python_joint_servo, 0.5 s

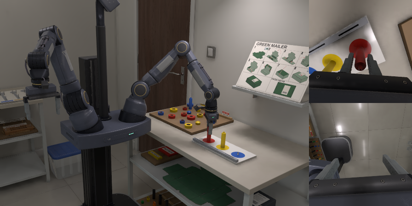R joints 33 -10 3 102 -17 78 -28, 282 -429 326, 0 0 -100, 0 -100 0, 110. L joints 52 30 17 101 -36 44 -136, 373 473 72, 0 0 -100, -83 56 0, 34. Torso joints 540. Base. Camera 1526 -768 754, -77 56 -30, 59 81 1
right.servo_j([0.571, -0.172, 0.045, 1.780, -0.300, 1.363, -0.488])
right.gripper.move(0.110)
left.servo_j([0.904, 0.518, 0.297, 1.763, -0.636, 0.762, -2.376])
left.gripper.move(0.034)
torso.move(0.540)
base.move(0.000, 0.000, 0.000)

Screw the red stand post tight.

left.servo_j([0.710, 0.501, 0.041, 1.764, -0.463, 0.705, -1.374])
